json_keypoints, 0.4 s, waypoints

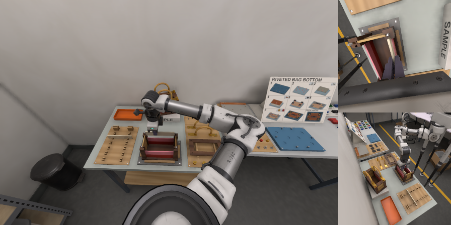R 635 93 136, 0 0 -100, 100 1 0, 4. Base. Camera 252 3 666, 72 3 -70, 4 -100 0
{"arm": {"points": [635.3, 92.8, 256.2, 623.4, 92.5, 136.2, 647.3, 92.7, 136.2]}, "base": [0.0, 0.0, 0.000]}

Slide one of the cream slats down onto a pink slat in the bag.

{"arm": {"points": [635.7, 91.0, 234.0, 625.6, 92.5, 114.0, 645.6, 92.6, 114.0]}, "base": [-0.4, 0.2, 0.000]}
